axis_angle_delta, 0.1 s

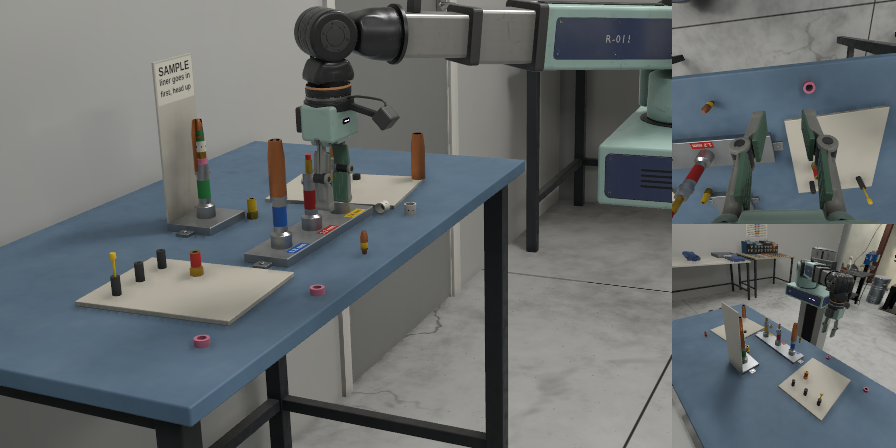R 466 459 974, 0 -1 -100, 9 100 -1, 36. Camera -205 1782 1388, 43 -85 -29, -90 -44 -5

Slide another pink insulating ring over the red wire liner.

position: -0.5 6.7 -1.9; rotation: 0.67 0.48 0.56 0.6
